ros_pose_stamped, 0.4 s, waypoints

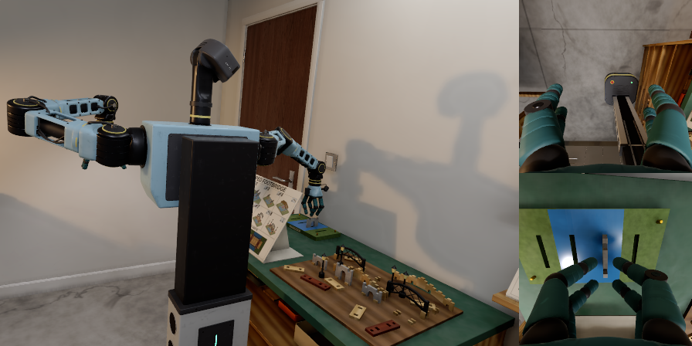R 324 -704 97, -3 -1 -100, -100 -6 3, 20, tips 19 -18 131, 19 18 131, -19 18 131, -19 -18 131. L 450 208 309, 0 0 -100, 0 -100 0, 112, tips 19 66 131, 19 -66 131, -19 -66 131, -19 66 131. Base. Camera -946 387 567, 84 -51 -18, -51 -86 9
right_pose: {position: {x: 0.3242, y: -0.7043, z: 0.0969}, orientation: {x: 0.728, y: -0.686, z: -0.007, w: 0.011}}
right_gripper: {position: 0.0198}
right_thumb: {thumb_x: 0.0186, thumb_y: -0.0183, thumb_z: 0.1313}
right_index: {index_x: 0.0186, index_y: 0.0177, index_z: 0.1312}
right_middle: {middle_x: -0.0186, middle_y: 0.0177, middle_z: 0.1313}
right_ring: {ring_x: -0.0186, ring_y: -0.0184, ring_z: 0.1313}
left_pose: {position: {x: 0.4498, y: 0.2082, z: 0.3092}, orientation: {x: -1.000, y: -0.001, z: 0.001, w: 0.001}}
left_gripper: {position: 0.1117}
left_thumb: {thumb_x: 0.0186, thumb_y: 0.0661, thumb_z: 0.1310}
left_index: {index_x: 0.0186, index_y: -0.0661, index_z: 0.1310}
left_middle: {middle_x: -0.0186, middle_y: -0.0661, middle_z: 0.1310}
left_ring: {ring_x: -0.0186, ring_y: 0.0661, ring_z: 0.1310}
base: {forward: 0.0000, left: 0.0000, turn_left: 0.000}

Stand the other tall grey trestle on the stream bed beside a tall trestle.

right_pose: {position: {x: 0.3063, y: -0.7006, z: 0.0994}, orientation: {x: 0.728, y: -0.686, z: -0.012, w: 0.008}}
right_gripper: {position: 0.0369}
right_thumb: {thumb_x: 0.0186, thumb_y: -0.0303, thumb_z: 0.1313}
right_index: {index_x: 0.0186, index_y: 0.0307, index_z: 0.1312}
right_middle: {middle_x: -0.0186, middle_y: 0.0307, middle_z: 0.1313}
right_ring: {ring_x: -0.0186, ring_y: -0.0304, ring_z: 0.1313}
left_pose: {position: {x: 0.4498, y: 0.2082, z: 0.3092}, orientation: {x: -1.000, y: -0.001, z: 0.000, w: 0.001}}
